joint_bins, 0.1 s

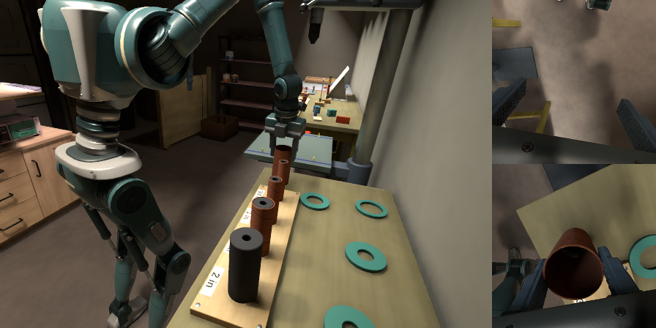R joints 135 16 139 122 74 26 -118, 307 -452 101, 14 1 -99, 14 -99 0, 57. L joints 97 27 -83 120 -80 96 -86, 334 54 241, 0 0 -100, 0 100 0, 110. Torso joints 464. Base. Camera -367 -781 408, 74 52 -43, 59 -80 6

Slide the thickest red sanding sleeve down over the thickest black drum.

133 117 120 130 118 139 139 126 128 128 128 128 128 128 128 255 128 128 128 128
